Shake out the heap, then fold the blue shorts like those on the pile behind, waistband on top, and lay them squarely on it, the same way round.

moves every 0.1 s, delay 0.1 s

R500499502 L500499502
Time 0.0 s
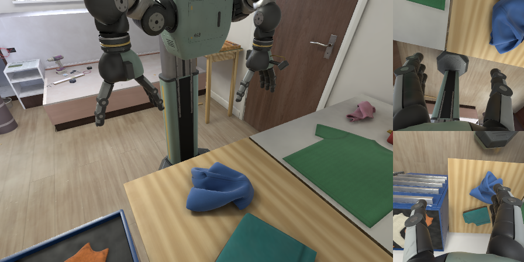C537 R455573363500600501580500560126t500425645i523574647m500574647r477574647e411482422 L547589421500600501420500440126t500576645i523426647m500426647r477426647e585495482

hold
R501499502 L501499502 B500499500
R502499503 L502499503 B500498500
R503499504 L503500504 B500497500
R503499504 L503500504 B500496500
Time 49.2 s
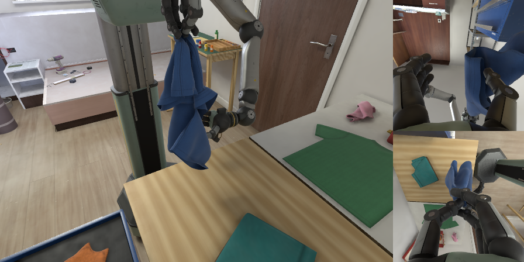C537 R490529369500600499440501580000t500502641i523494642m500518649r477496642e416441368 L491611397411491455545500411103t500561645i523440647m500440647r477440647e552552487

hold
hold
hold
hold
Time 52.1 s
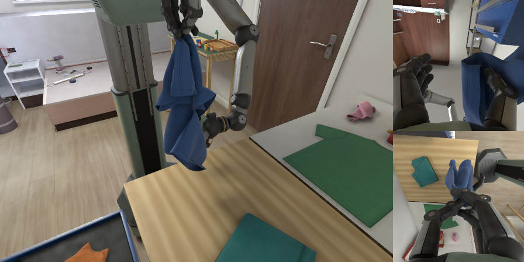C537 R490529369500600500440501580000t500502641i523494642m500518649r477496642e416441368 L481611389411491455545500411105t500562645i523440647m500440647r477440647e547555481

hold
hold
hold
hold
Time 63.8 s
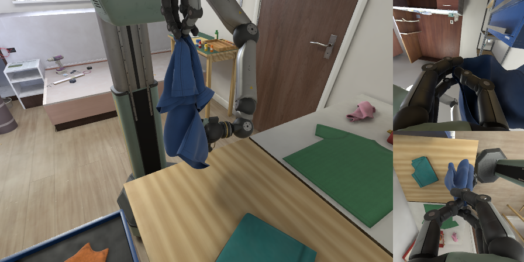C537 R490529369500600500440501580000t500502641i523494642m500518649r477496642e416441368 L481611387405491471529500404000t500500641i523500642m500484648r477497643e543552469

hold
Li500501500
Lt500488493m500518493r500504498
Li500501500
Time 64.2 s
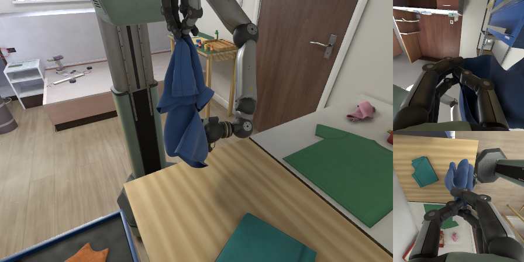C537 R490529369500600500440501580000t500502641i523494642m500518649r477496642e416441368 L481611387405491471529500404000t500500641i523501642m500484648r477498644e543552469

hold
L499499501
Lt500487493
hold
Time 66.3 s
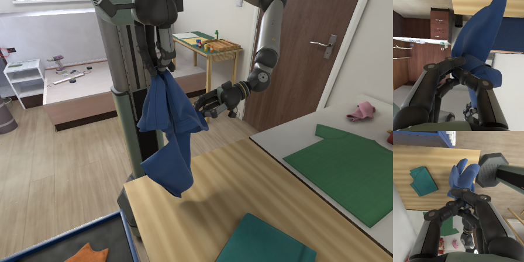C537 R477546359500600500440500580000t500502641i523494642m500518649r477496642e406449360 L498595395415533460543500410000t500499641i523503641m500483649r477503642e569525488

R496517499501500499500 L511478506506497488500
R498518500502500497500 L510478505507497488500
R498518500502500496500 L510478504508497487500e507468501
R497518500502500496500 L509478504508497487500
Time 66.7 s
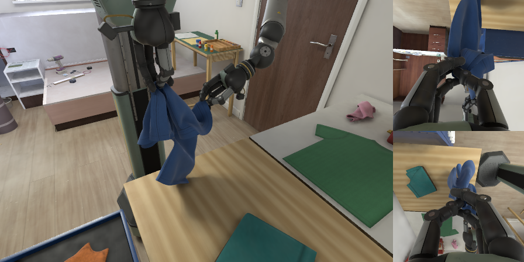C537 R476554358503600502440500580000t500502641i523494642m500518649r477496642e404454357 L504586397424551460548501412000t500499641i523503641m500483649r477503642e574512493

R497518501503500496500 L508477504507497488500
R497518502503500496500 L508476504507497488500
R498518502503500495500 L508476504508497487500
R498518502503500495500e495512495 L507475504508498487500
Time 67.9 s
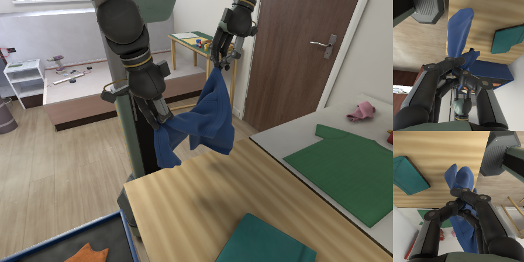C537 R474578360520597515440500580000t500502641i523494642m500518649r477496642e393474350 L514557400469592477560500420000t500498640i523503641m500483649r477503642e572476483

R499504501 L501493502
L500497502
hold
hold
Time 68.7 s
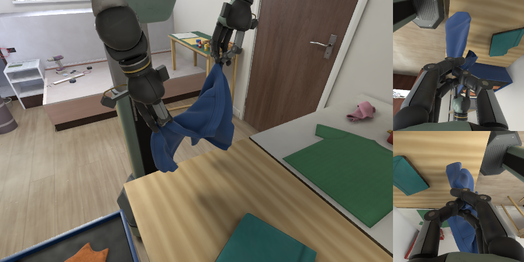C537 R474580360520597515440500580000t500502641i523494642m500518649r477496642e392477349 L515555400473594479560500420000t500498640i523503641m500483649r477503642e570472480

hold
hold
hold
hold
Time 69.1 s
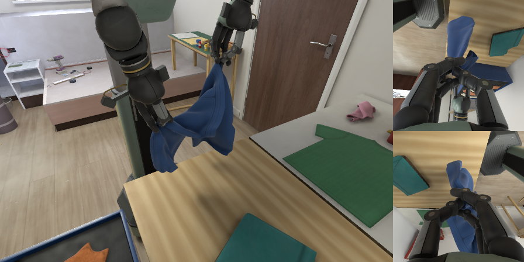C537 R474580360520597515440500580000t500502641i523494642m500518649r477496642e392477349 L515555400473594479560500420000t500498640i523503641m500483649r477503642e570472480

hold
hold
hold
hold
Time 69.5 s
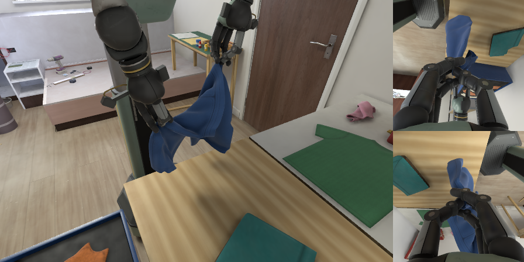C537 R474580360520597515440500580000t500502641i523494642m500518649r477496642e392477349 L515555400473594479560500420000t500498640i523503641m500483649r477503642e570472480

R500500502500500499500 L499498501
R501502503501500499500t500500499i500510503m500487495r500510503 L499497501501500499500
R502503504501500499500t500477505i500525506m500508498r500529506 L499495500501500498500
R503504504501500498500t500456505i500545505m500522498r500543505 L499493500501500498500
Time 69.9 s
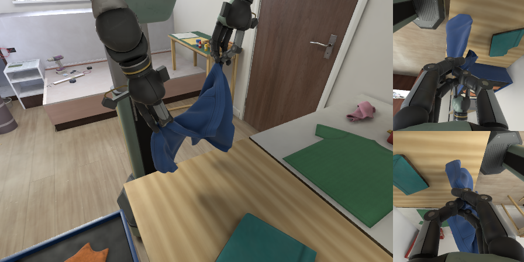C537 R475581360521596516440500580000t500500641i523499643m500517649r477502644e392477349 L515554400473594480560500420000t500498640i523503641m500483649r477503642e569472479

R503504505501500498500t500458504i500538503r500535502 L499492500502500498500
R503505505502500498500t500473501i500530499m500523498r500522500 L499492500502500497500
R503505504502500497500t500484499i500516498m500514498r500512499 L499492500502500497500
R502505504502500497500i500506499m500506499r500506499 L499492499502500497500
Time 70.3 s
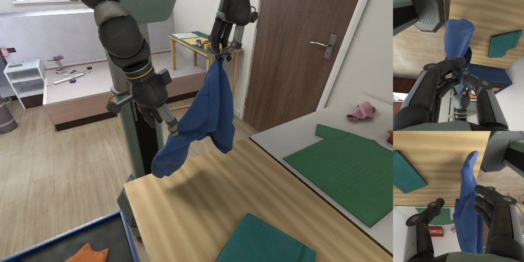C537 R477583362524595518440500580064t500460646i523542647m500542647r477540647e392479349 L515551399477596483560500420000t500498640i523503641m500483649r477503642e568469476

R502504504502500497500t500495499m500500499r500503499 L499491499502500497500
R502504503i500499500m500498500 L498491500502500497500
R500504503501500498500 L499491500502500497500
R500503503502500497500 L499492500502500497500e493489493
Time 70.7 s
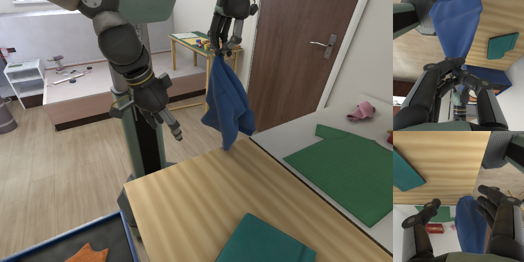C537 R478585363528594521440500580073t500454645i523545646m500545646r477544647e391482348 L514548399481597486560500420000t500498640i523503641m500483649r477503642e565465473

R499503502504500494500 L499492500502500498500
R498503501506500491500 L499491500502500498500
R497504501507500490500 L498491500501500498500
R497504500508500489500 L498491500501500498500
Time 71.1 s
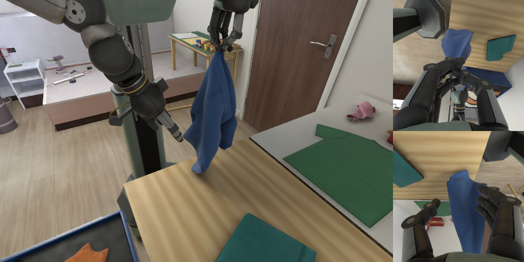C537 R478587363537589527440500580073t500454645i523545646m500544646r477544646e385486348 L514545398485598489560500420000t500498640i523503641m500483649r477503642e562461470

R497504500509500488500 L499491501502500498500e492490494
R497503500509500488500 L500491501502500497500e490486495
R497503501509500488500 L500491501e490486496
R497503500508500488500 L499491501501500498500e490487496
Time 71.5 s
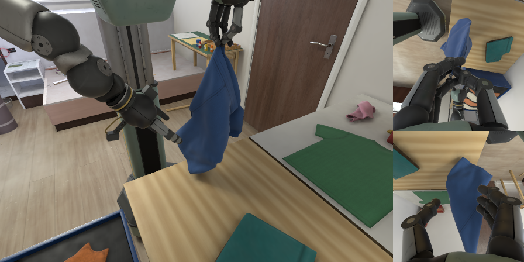C537 R477589363551577539440500580073t500454645i523545646m500544646r477544646e376493350 L514541398488599491560500420000t500498640i523503641m500483649r477503642e559456469

R497503500508500488500 L500491501502500498500
R497503500508500488500 L500491501502500498500
R497503500509500488500 L499491500501500498500e490490494
R496503500509500488500 L499492501501500498500e489488495
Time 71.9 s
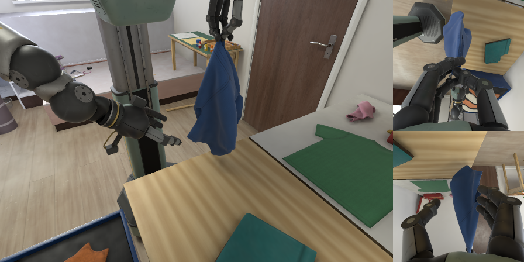C537 R476590363563561548440500580073t500454645i523545646m500544646r477544646e370499351 L514538397491599494560500420000t500498640i523503641m500483649r477503642e555452467

R495503500508500488500 L500491501502500497500e488487496
R495503500508500488500 L500490501e488488496
R495503499509500488500 L500491501501500498500
R495503499509500488500 L500491502502500498500
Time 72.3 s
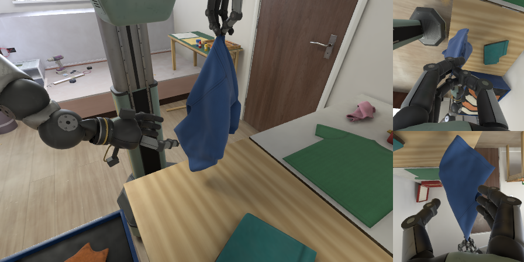C537 R474591362572542555440500580073t500454645i523545646m500544646r477544646e367507353 L514534397495600496560500420000t500498640i523503641m500483649r477503642e551446466

R495502499508501488500 L500491501502500498500e489491495
R495502499508501488500 L500491501501500498500e487489497
R494502499508500489500 L499492502501500498500e487489497
R495501499507500490500 L499492502501500498500e488490497
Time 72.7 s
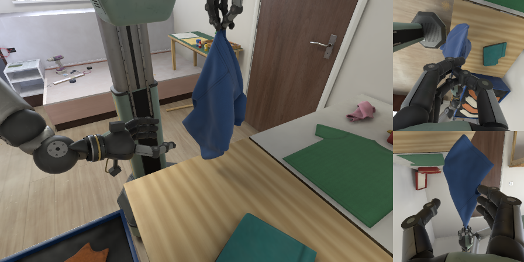C537 R472592361578522559440500580073t500454645i523545646m500544646r477544646e366516355 L514531396498600498560500420000t500498640i523503641m500483649r477503642e546442465

R496500499505500492500 L500493502501500498500e491493497
R497501500504500495500 L501495502e495497497
R499500501
R500499502501500499500
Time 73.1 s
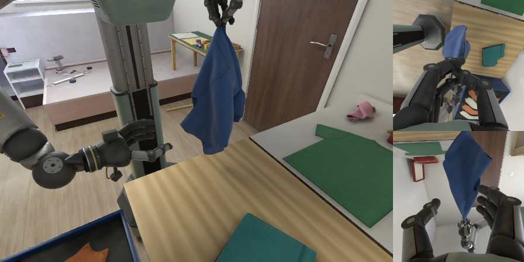C537 R470592360579509560440500580073t500454645i523545646m500544646r477544646e367524358 L514528396500600500560500420000t500498640i523503641m500483649r477503642e543438465

hold
hold
hold
hold
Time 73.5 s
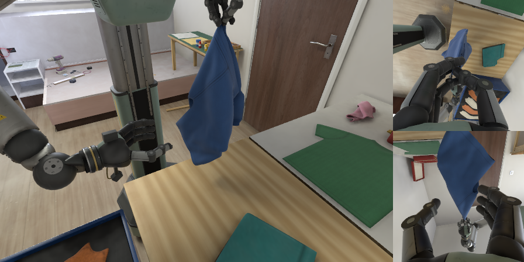C537 R470592360579509560440500580073t500454645i523545646m500544646r477544646e367525358 L514528396500600500560500420000t500498640i523503641m500483649r477503642e543438465

R501499502
L501499503
hold
R501498502
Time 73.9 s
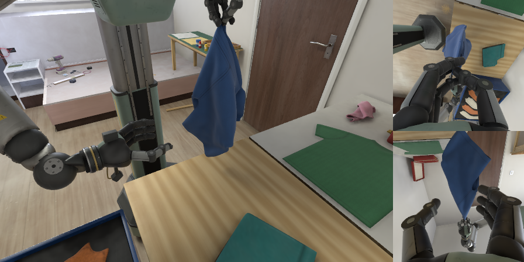C537 R470592360579509560440500580073t500454645i523545646m500544646r477544646e367525358 L514529397500600500560500420000t500498640i523503641m500483649r477503642e543438465

hold
hold
hold
hold
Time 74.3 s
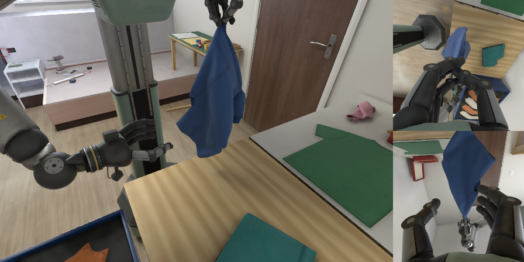C537 R470592360579509560440500580073t500454645i523545646m500544646r477544646e367525358 L514528397500600500560500420000t500498640i523503641m500483649r477503642e543438465

hold
hold
hold
hold
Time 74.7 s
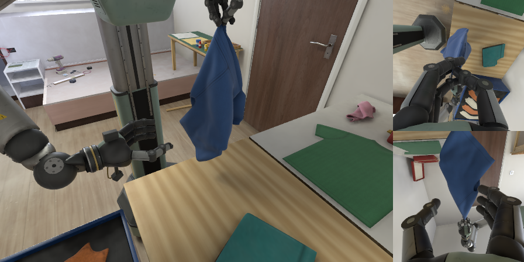C537 R470592360579509560440500580073t500454645i523545646m500544646r477544646e367525358 L514528397500600500560500420000t500498640i523503641m500483649r477503642e543438465

hold
hold
hold
hold
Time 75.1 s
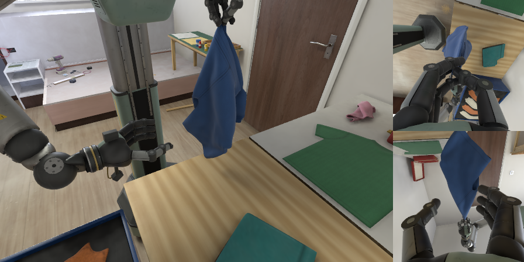C537 R470592360579509560440500580073t500454645i523545646m500544646r477544646e367525358 L514528397500600500560500420000t500498640i523503641m500483649r477503642e543438465

hold
hold
hold
hold
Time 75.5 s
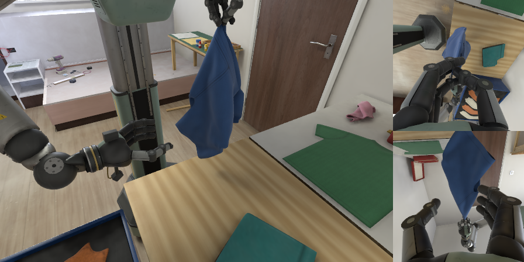C537 R470592360579509560440500580073t500454645i523545646m500544646r477544646e367525358 L514528397500600500560500420000t500498640i523503641m500483649r477503642e543438465

hold
hold
hold
hold
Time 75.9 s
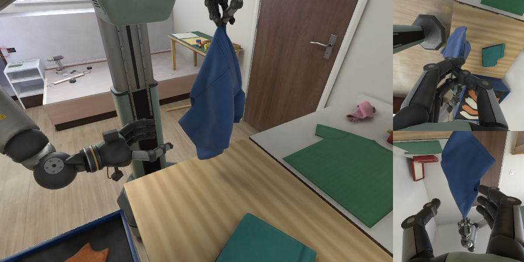C537 R470592360579509560440500580073t500454645i523545646m500544646r477544646e367525358 L514528397500600500560500420000t500498640i523503641m500483649r477503642e543438465

hold
hold
hold
hold
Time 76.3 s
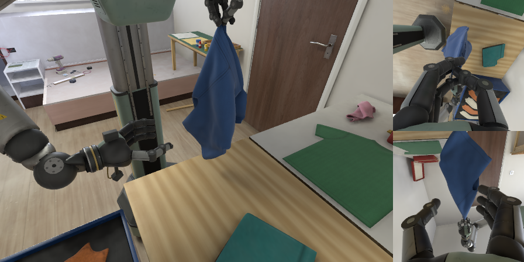C537 R470592360579509560440500580073t500454645i523545646m500544646r477544646e367525358 L514528397500600500560500420000t500498640i523503641m500483649r477503642e543438465

hold
hold
hold
hold
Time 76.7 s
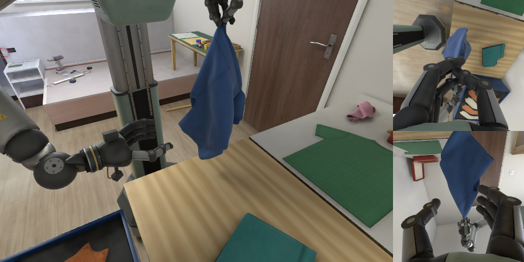C537 R470592360579509560440500580073t500454645i523545646m500544646r477544646e367525358 L514528397500600500560500420000t500498640i523503641m500483649r477503642e543438465

hold
hold
hold
hold
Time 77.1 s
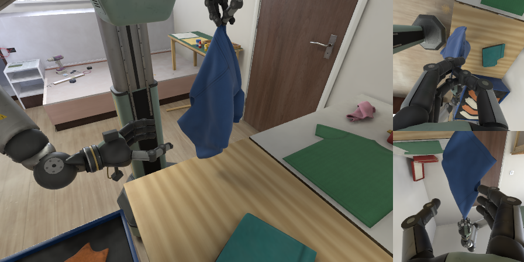C537 R470592360579509560440500580073t500454645i523545646m500544646r477544646e367525358 L514528397500600500560500420000t500498640i523503641m500483649r477503642e543438465

hold
hold
hold
hold
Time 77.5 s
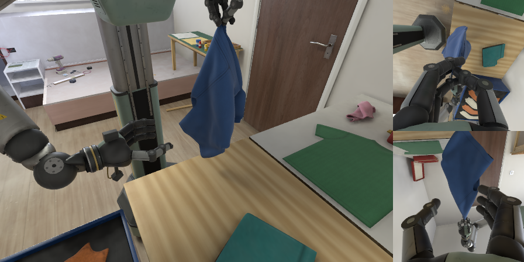C537 R470592360579509560440500580073t500454645i523545646m500544646r477544646e367525358 L514528397500600500560500420000t500498640i523503641m500483649r477503642e543438465

hold
hold
hold
hold
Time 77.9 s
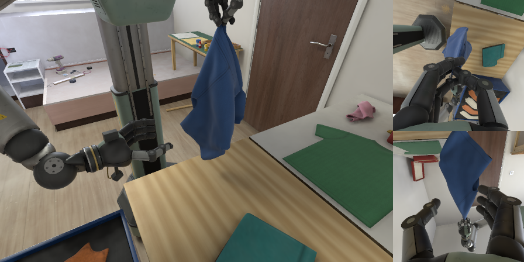C537 R470592360579509560440500580073t500454645i523545646m500544646r477544646e367525358 L514528397500600500560500420000t500498640i523503641m500483649r477503642e543438465

hold
hold
hold
hold
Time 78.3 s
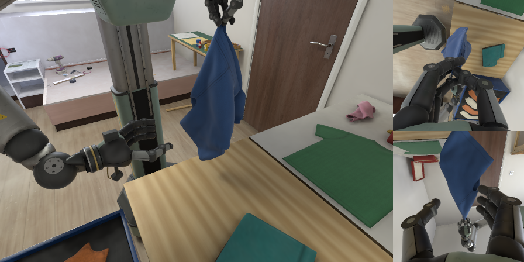C537 R470592360579509560440500580073t500454645i523545646m500544646r477544646e367525358 L514528397500600500560500420000t500498640i523503641m500483649r477503642e543438465

hold
hold
hold
hold
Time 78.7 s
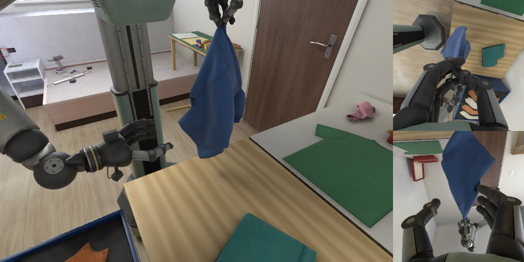C537 R470592360579509560440500580073t500454645i523545646m500544646r477544646e367525358 L514528397500600500560500420000t500498640i523503641m500483649r477503642e543438465

hold
hold
hold
hold
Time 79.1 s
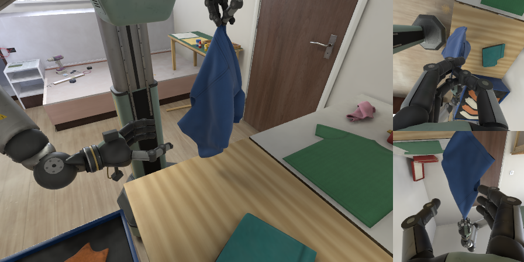C537 R470592360579509560440500580073t500454645i523545646m500544646r477544646e367525358 L514528397500600500560500420000t500498640i523503641m500483649r477503642e543438465

hold
hold
hold
hold
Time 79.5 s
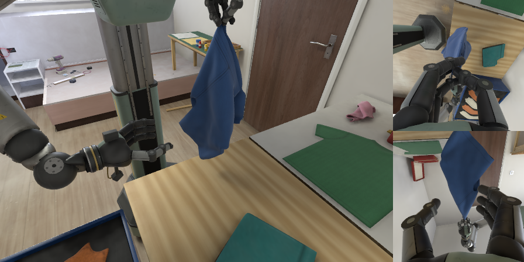C537 R470592360579509560440500580073t500454645i523545646m500544646r477544646e367525358 L514528397500600500560500420000t500498640i523503641m500483649r477503642e543438465

hold
hold
hold
hold
Rt500497500i500502500m500503500r500503500 L500499502500503500500
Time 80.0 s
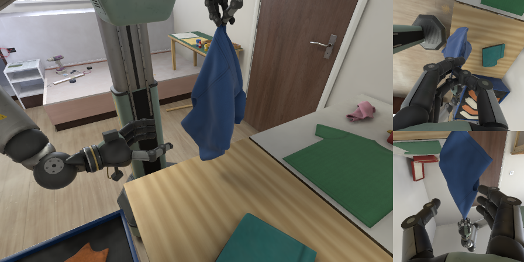C537 R470592360579509560440500580073t500454645i523545646m500544646r477544646e367525358 L514528397500600500560500420000t500498640i523503641m500483649r477503642e543438465

Rt500494500i500506500m500506500r500506500 L500499502500506500500
R500498503500499500500t500490500i500509500m500509500r500509500 L500499502500509500500
R500497504500498499500t500489500i500511500m500511500r500511500 L500499502500512500500
R501497504500498499500t500488500i500511500m500511500r500511500 L500499502500515500500
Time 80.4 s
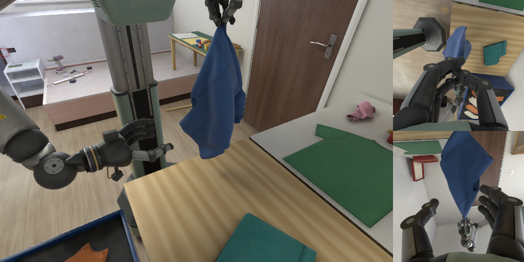C537 R470592360579509561439500579083t500449645i523550647m500550647r477550647e367524358 L514528397500600500553500415000t500498640i523503641m500483649r477503642e543438465

R501498503500498500500 L500499502500516500500
R500498503500498500500 L500499502500516500500
R500497503500498500500 L500499502500517500500
R500497504500497499500 L500499502500517500500
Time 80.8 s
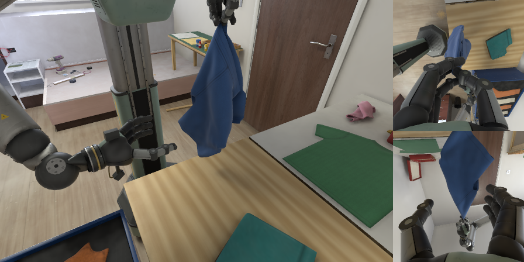C537 R471591361577508563437500577103t500439645i523560647m500560647r477560647e369524357 L514528397500600500532500405000t500498640i523503641m500483649r477503642e542437466

R500497504501497499500 L500499502500517500500
R501498503501498500500 L501499502500517500500e494495500
R501497504500498500500 L501499502500517500500
R501497504500498500500 L500499502499516500500
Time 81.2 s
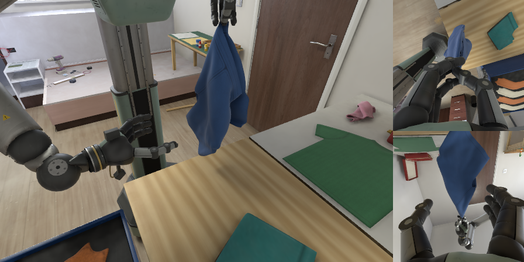C537 R471590362575506566434500575105t500438645i523561647m500560647r477560647e370525357 L514529396500600500506500400000t500498640i523503641m500483649r477503642e540435466

R500497504500498500500 L500499502499516500500
R500497504500498499500 L500499502500517500500
R501497504501497499500 L500499502500517500500
R501498504 L500499502500516499500
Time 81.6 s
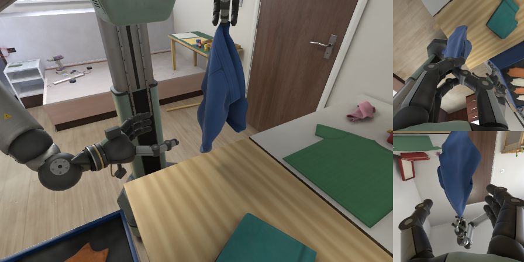C537 R471589363573506568432500573105t500438645i523561647m500560647r477560647e371524356 L514529397500600500481500402000t500498640i523503641m500483649r477503642e539434467

R501497503500498500500 L500499502500516499500
R500497503500498500500 L500499502500517500500
R500497504500497499500 L500499502500517500500t500489494
R500497504 L500499502500517500500
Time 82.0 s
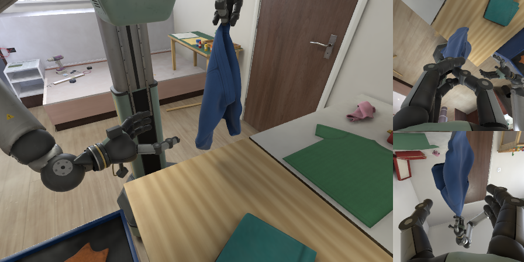C537 R471589364571505571429500571105t500438645i523561647m500560647r477560647e372524356 L514529396500600500457500410000t500498640i523503641m500483649r477503642e538433467

R501497503500498500500 L500499502500517500500
R501498504501498500500 L500499502500516500500
R501498504501497499500 L500499502500516500500r500501500e495496500
R500497504 L500499502500517500500
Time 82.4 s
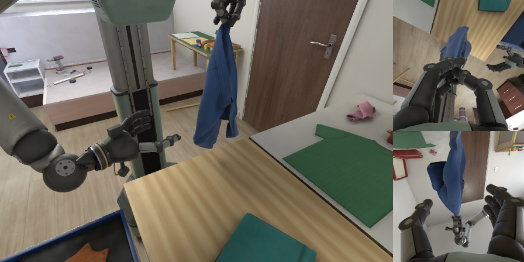C537 R471588365568504573427500568105t500438645i523561647m500560647r477560647e374524356 L514529396500600500435500424000t500497640i523503641m500483649r477503642e537432467

R500497504500498500500 L500499502500517500500
R500497504500498500500 L500499502500517500500t500489493
R501497504500497500500 L501499502500517500500i500501500
R501497504500497500500 L501499502500516500500
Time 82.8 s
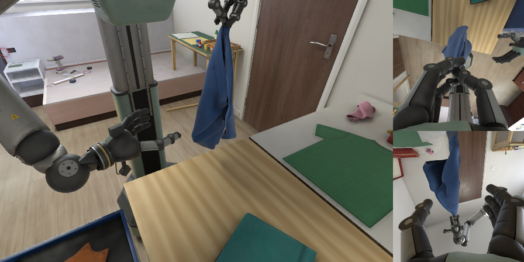C537 R471587366566503575425500566105t500438645i523561647m500560647r477560647e375524355 L514529396500600500418500443000t500497640i523503641m500483649r477504642e535430468

R501497503500498499500 L500499502500516500500
R500498503500498499500 L500499502500517500500
R500498504501498500500 L500499502500517500500
R500497504501498500500 L500498502499517500500
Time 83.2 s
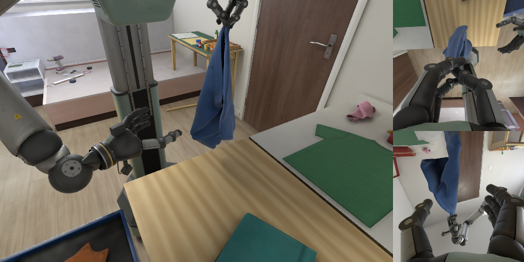C537 R471586367563502578422500563105t500438645i523561647m500560647r477560647e377524355 L514529396500600501406500465000t500497640i523504641m500483649r477504642e534429468

R500497504500498499500 L500499502499516500500
R501497504500498499500 L500499503500516500500e493496499
R501497504500497500500 L500499503500516500500
L500499502500515500500
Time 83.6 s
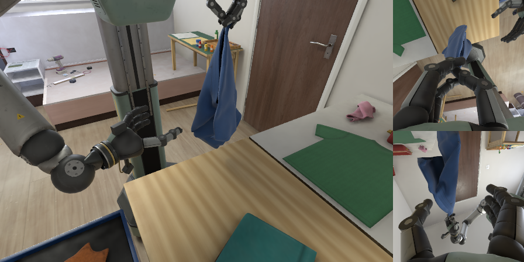C537 R471586368560501580420500560105t500438645i523561647m500560647r477560647e378524354 L514529397500600500401500490000t500497640i523504641m500483649r477504642e532427469

R500498503500498500500 L501499502500514500500
R501498503 L501499502500511500500
R501498503500499499500 L500499502500507500500m500523491
L500499502500504500500
